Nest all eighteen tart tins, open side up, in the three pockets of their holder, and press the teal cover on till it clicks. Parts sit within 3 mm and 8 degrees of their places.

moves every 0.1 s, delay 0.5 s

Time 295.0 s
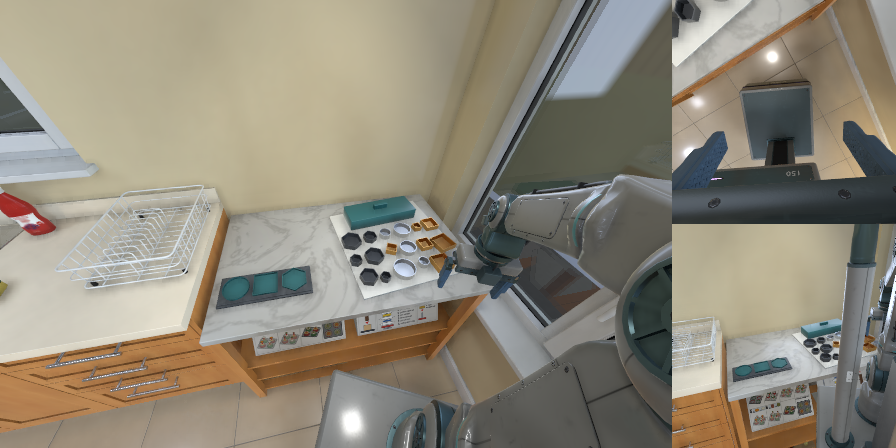C542 R579623324500600500597500475110e545522254 E514542

hold
B503500505
B509500516
B519501533
B528501550
R499500502 B535502562
B539502569
B541503573
B541503572
B539503568
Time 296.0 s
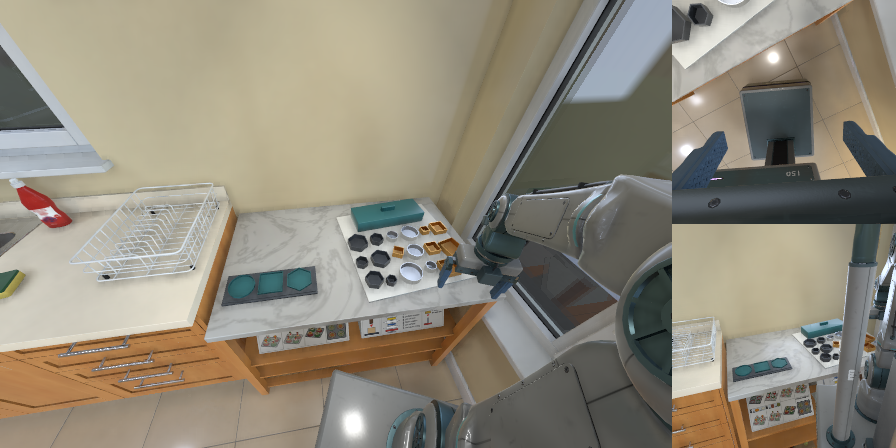C542 R579623324500600500597500475110e545522253 E514542

B534502558
B527501545
R500500499 B518501530
B509500515
R501500498
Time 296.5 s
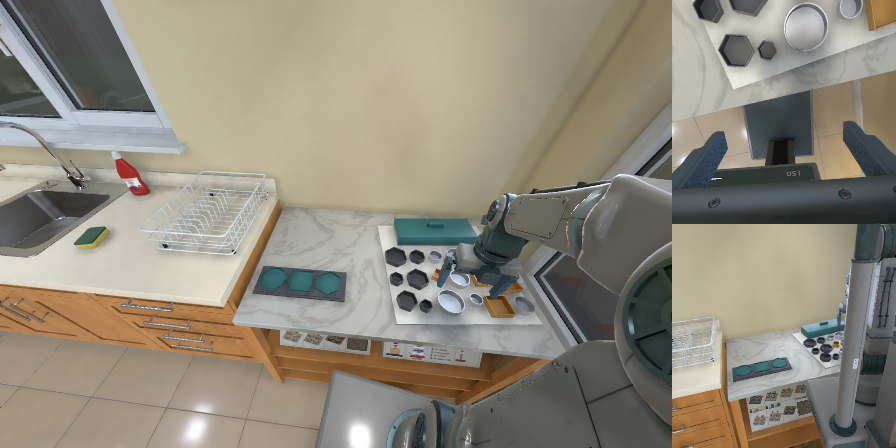C542 R579623324500600500597500475110e545522252 E514542

hold
hold
hold
hold
hold
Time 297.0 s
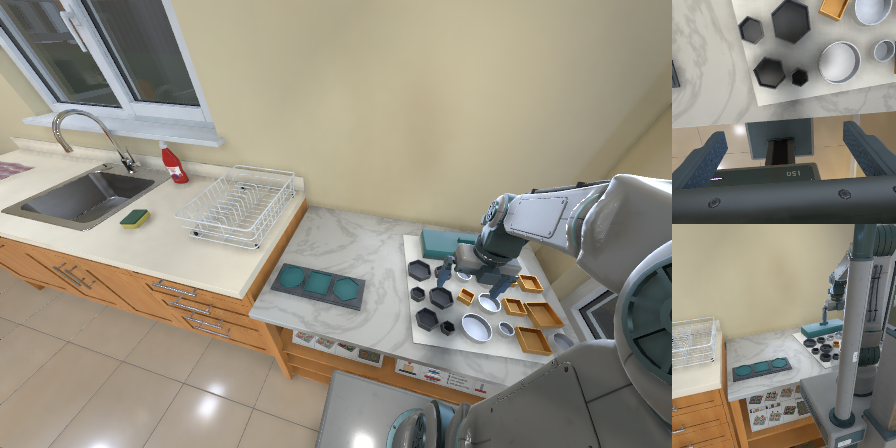C542 R579623324500600500597500475110e545522254 E514542

E495502
E474508
E443516
E413524
E400528
E407526
E436519
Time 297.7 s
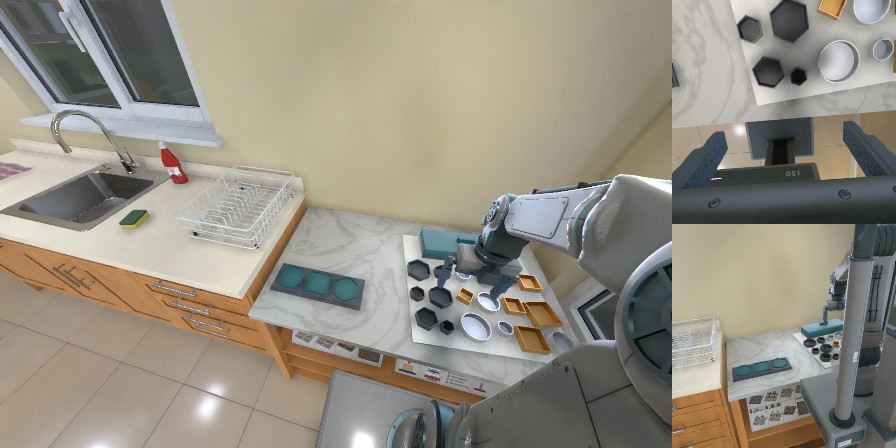C542 R579623325500600500597500475110e545522254 E514542

hold
hold
hold
hold
hold
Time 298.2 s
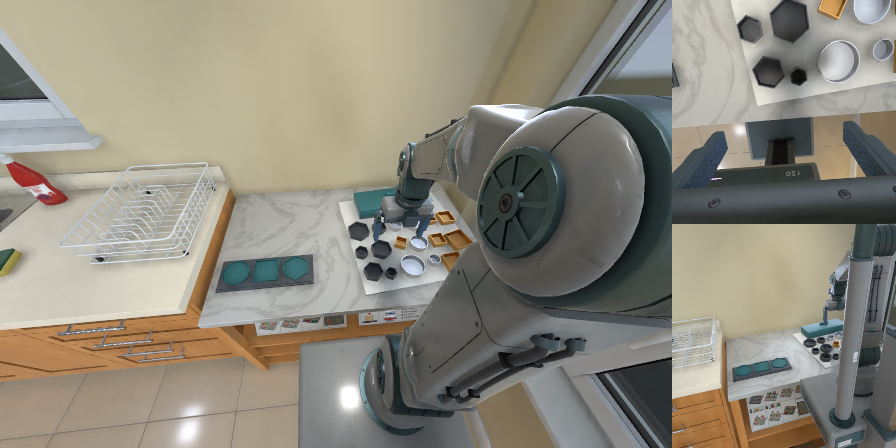C549 R536621349500600500599500514110e532520271 E492548

hold
hold
B505500499
B513500499
B517500500
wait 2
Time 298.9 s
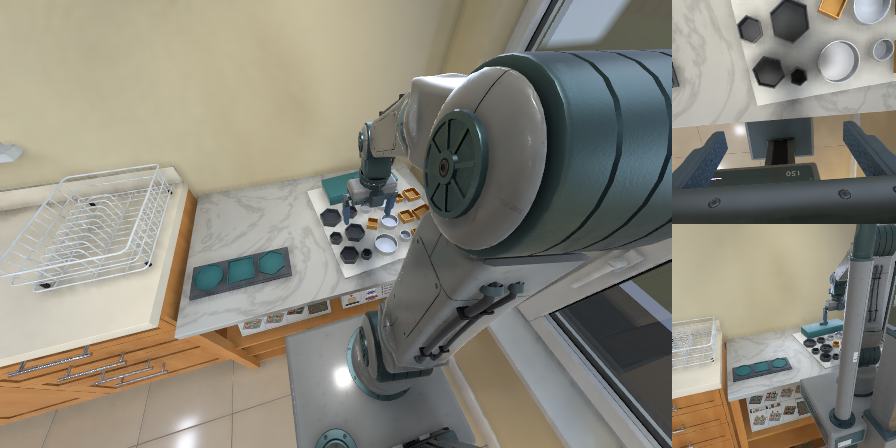C551 R521620353500600500597500526110e527519275 E485551

hold
hold
hold
hold
hold
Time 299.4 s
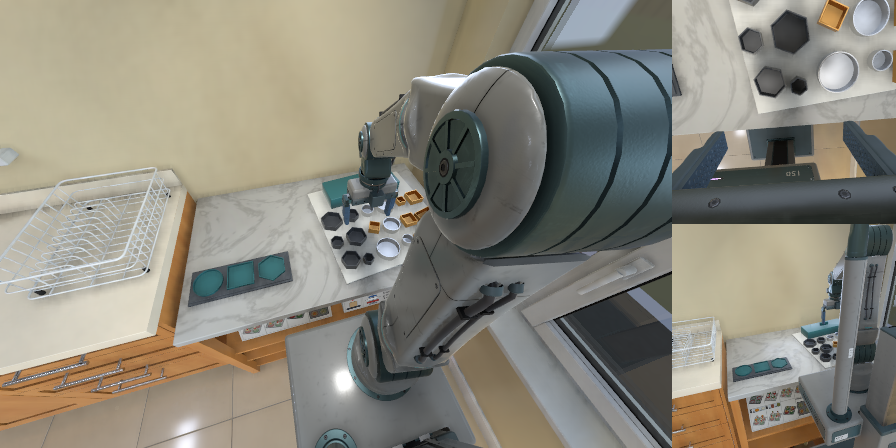C551 R521621352500600500597500526110e527519274 E485551

hold
R509501504500500500487
R519503509
R529510515
R535518518
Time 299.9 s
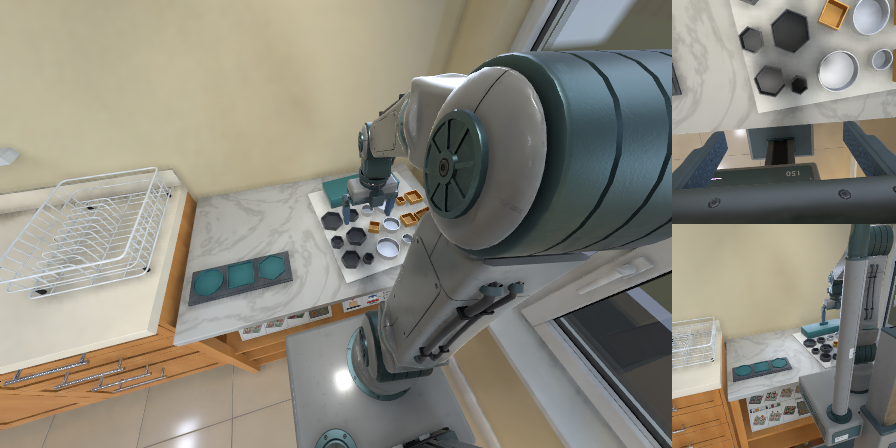C551 R521620353500600500597500526110e527519275 E485551

R535528518
R532536516
R526544512
R520547510
R515549508
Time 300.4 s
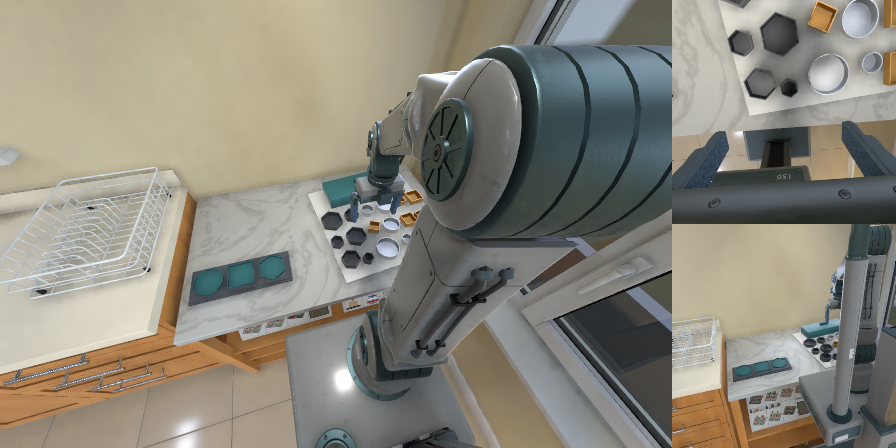C551 R528622356500600500597501526097e527519280 E485551

R511550506
R508551504
R506548503
R504538502
R502527501
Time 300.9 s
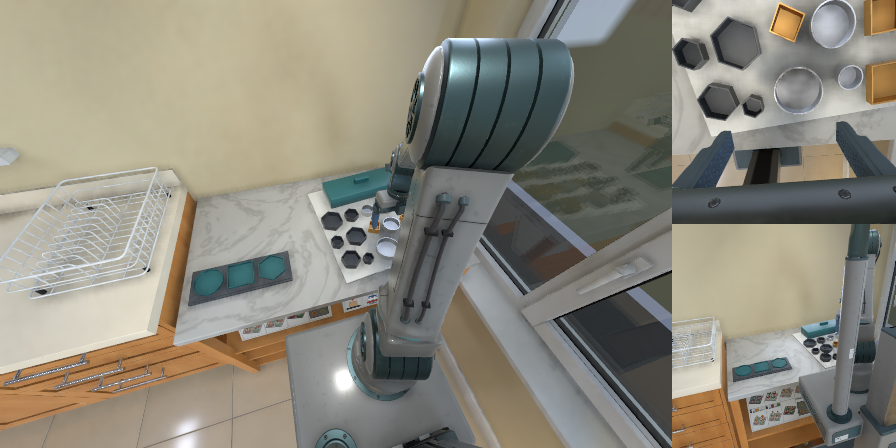C551 R543642363500600500597500526097e529523300 E485551

R501514500
hold
hold
hold
hold
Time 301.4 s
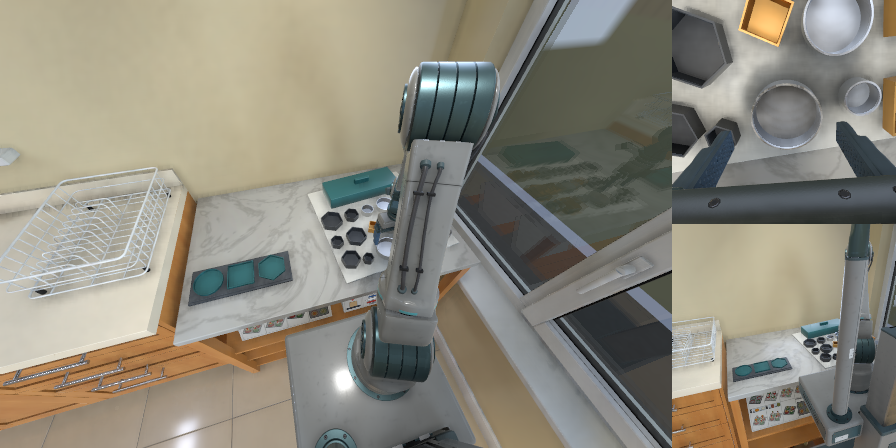C551 R548666365500600500597500526097e533533321 E485551

R501507500
R502513499
R501516499
R500514499
R500509499
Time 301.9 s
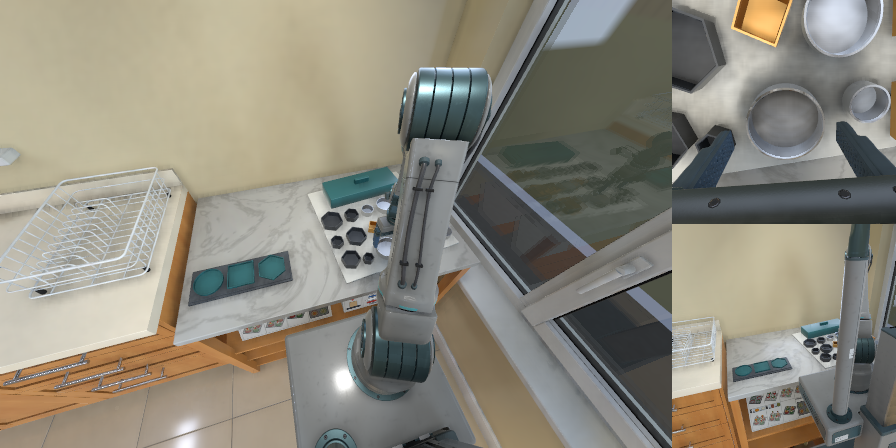C551 R548670366500600500597500526097e534534324 E485551

hold
hold
hold
R500500500500500500484
hold
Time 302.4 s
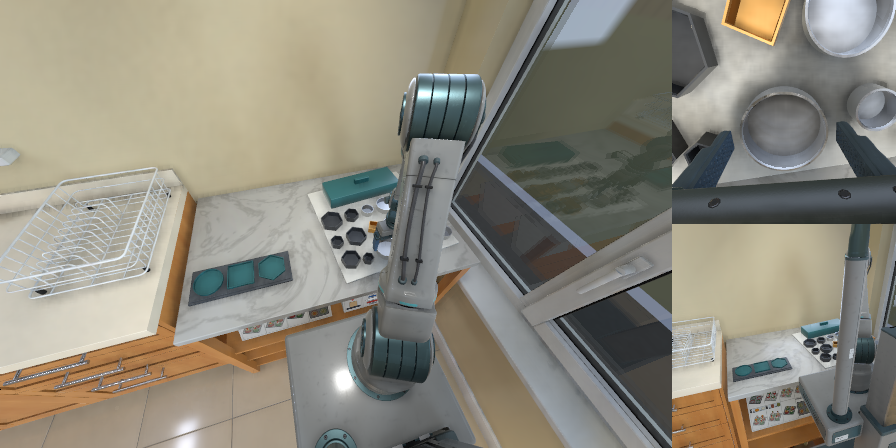C551 R548676365500600500597500526097e535538329 E485551

hold
hold
hold
hold
R500489500
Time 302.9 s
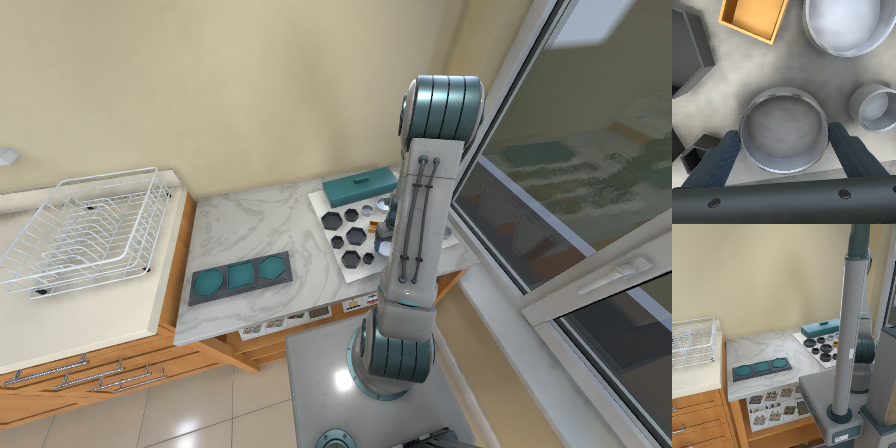C551 R548677365500600500597500526085e535538329 E485551

R497476499
R485466496
R470465493
R455474491
R447485489
R443494488
R442498489
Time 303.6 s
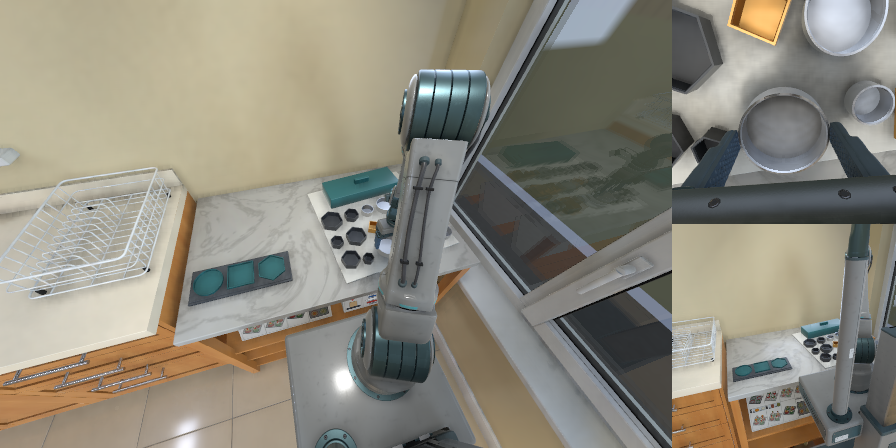C551 R547670365500600500597500526085e534535325 E485551

R442499488
R442500488
R443500488
R443500488
R442499488
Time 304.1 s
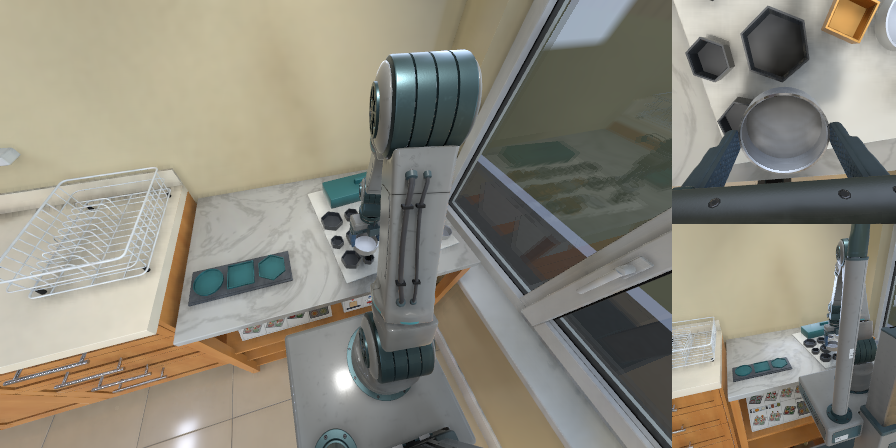C551 R522661360501600500597499526085e522528312 E485551

R442499488
R442500488
R443500488
R443500488
R442499488
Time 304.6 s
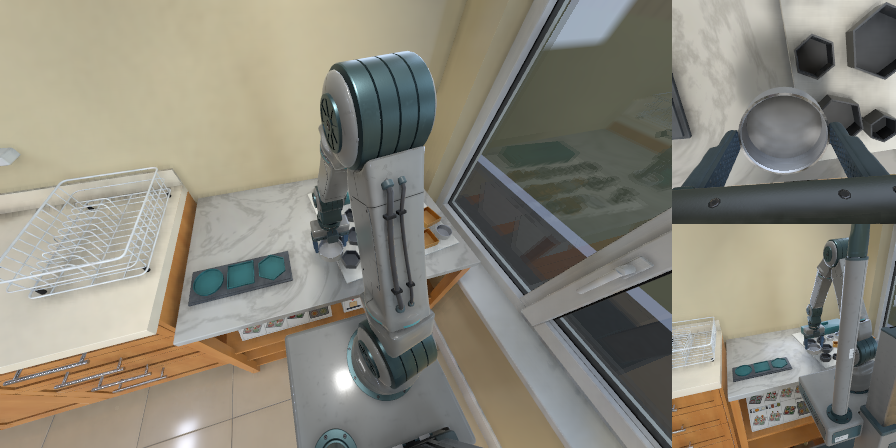C551 R492661354501600500597499526085e509528308 E485551

R442499488
R442499489
R443500489
R443500488
R443499488
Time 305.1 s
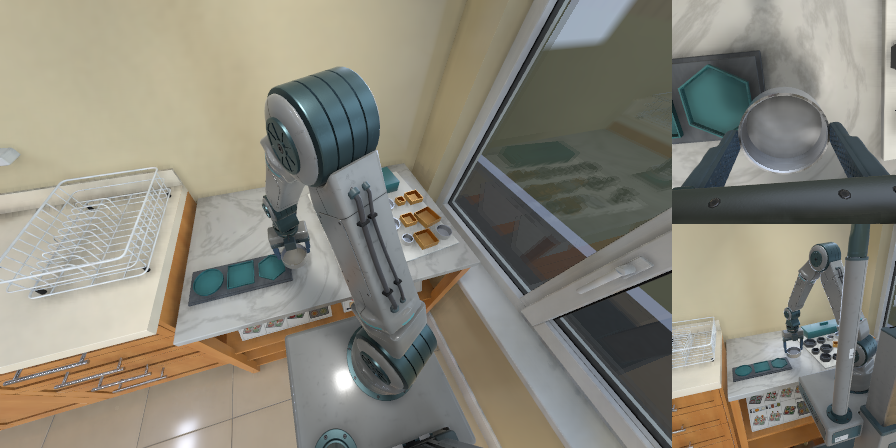C551 R462661348500600500597500526085e496531306 E485551

R443499488
R443500488
R443501488
R443502489
R446504489e469527494
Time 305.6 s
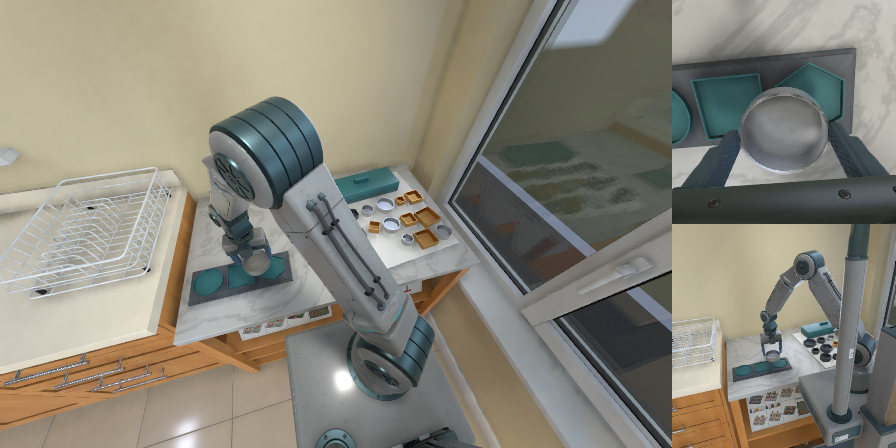C551 R431661341500600500597500526085e481537304 E485551

R458508491e474525495
R471510494e481520498
R486506498e490511500
hold
hold
